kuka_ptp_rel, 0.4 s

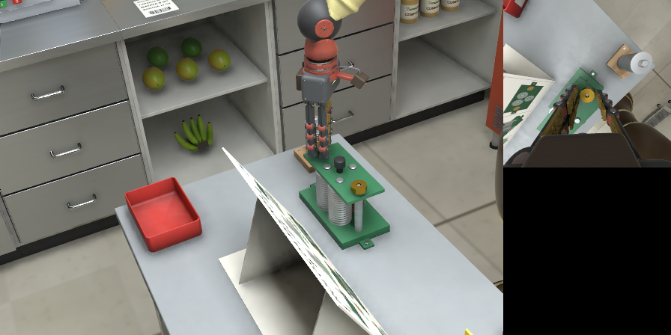R joints 20 17 28 87 0 47 31, 592 -200 145, 1 0 -100, -78 -63 0, 38. Torso joints 260. Base. Camera 1193 795 968, -32 -73 -60, -88 46 -9

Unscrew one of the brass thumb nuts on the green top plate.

PTP_REL {A1 0.12, A2 -0.21, A3 0.18, A4 0.13, A5 0.28, A6 -0.31, A7 46.84}
